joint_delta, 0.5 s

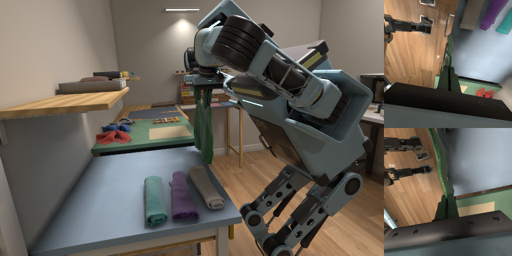R joints 154 58 -86 131 -56 98 -13, 345 -222 1019, 0 6 -100, 100 0 0, 4. L joints 153 14 -85 111 118 -76 9, 346 -56 1023, 1 -25 -97, 100 -1 1, 3. Torso joints 310. Base. Camera 571 801 1162, -18 -95 -25, -98 20 -5

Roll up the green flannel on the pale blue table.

R471527543587520486562502 L476490527574475514589497 B500500500
